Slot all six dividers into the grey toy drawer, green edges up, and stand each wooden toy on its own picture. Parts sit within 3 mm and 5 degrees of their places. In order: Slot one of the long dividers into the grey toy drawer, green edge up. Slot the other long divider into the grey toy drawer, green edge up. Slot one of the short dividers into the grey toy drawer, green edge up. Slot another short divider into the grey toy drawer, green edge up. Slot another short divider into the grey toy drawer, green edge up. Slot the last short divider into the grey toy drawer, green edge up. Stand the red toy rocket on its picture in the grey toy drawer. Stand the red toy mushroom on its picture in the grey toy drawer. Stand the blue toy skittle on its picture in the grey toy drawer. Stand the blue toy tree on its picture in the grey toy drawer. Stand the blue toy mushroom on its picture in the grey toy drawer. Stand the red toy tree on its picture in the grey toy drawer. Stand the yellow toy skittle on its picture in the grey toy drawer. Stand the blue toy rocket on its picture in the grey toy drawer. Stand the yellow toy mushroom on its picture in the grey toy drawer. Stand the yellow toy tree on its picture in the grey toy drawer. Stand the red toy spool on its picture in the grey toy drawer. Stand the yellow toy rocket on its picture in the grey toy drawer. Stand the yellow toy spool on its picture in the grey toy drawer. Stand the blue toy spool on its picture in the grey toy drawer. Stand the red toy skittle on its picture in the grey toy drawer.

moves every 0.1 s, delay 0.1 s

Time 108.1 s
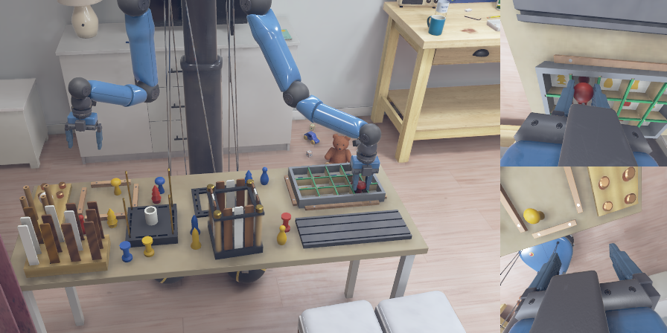C537 R353771642494599492400493497094e403744704 L607797620500600500400500497035e547729672

L500502500500500500500
hold
hold
L500500500
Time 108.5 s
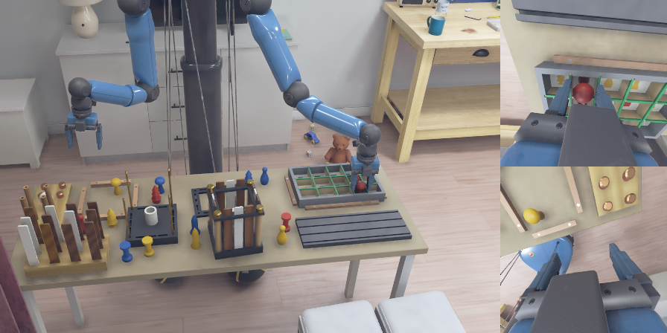C537 R354771642494599492400493497094e403744704 L607797620500600500400500497048e547729671

hold
hold
hold
L500498500
L500494500
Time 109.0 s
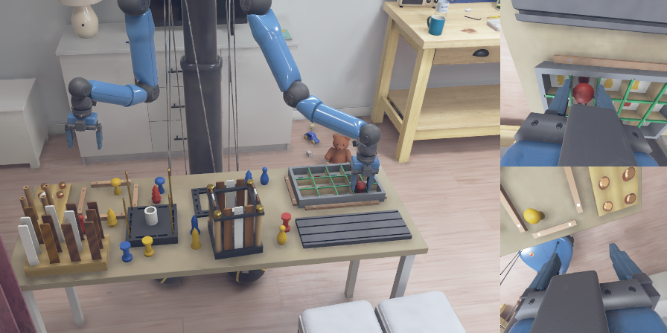C537 R354771642494599492400493497094e403744704 L607797620500600500400500497048e547729672

L500487500
L496480501
L489473503
L475475506
